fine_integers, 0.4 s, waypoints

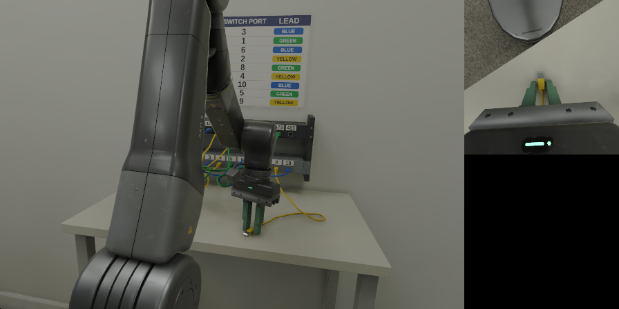R 440 39 814, -8 1 -100, 10 99 0, 20. Base. Camera -145 -244 1144, 84 50 -22, 51 -86 3
44034,3891,81397,-1583,-30546,-70,2041,0,0,0

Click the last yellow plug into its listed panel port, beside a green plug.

44016,3850,81381,-1587,-30557,-73,41,-2,-1,0
